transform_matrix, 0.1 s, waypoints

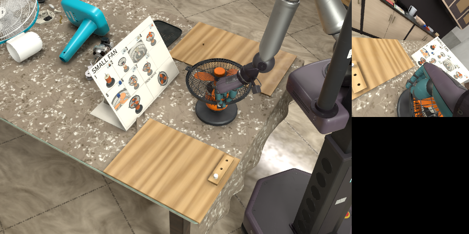R 197 383 187, 2 6 -100, 37 93 6, 0, tips 8 46 120, 19 43 120, 7 45 63, -10 42 56, -22 42 51. Base. Camera -838 946 1391, 64 -23 -74, -35 -94 -1
matrix: -0.928 0.371 0.017 0.197 0.372 0.926 0.062 0.383 0.008 0.064 -0.998 0.187; gripper: 0.000; thumb: 0.008 0.046 0.120; index: 0.019 0.043 0.120; middle: 0.007 0.045 0.063; ring: -0.010 0.042 0.056; little: -0.022 0.042 0.051
base: 0.000 0.000 0.000

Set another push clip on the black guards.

matrix: -0.927 0.374 0.015 0.203 0.375 0.925 0.062 0.387 0.009 0.063 -0.998 0.190; thumb: 0.018 0.064 0.113; index: 0.020 0.035 0.115; middle: 0.007 0.044 0.064
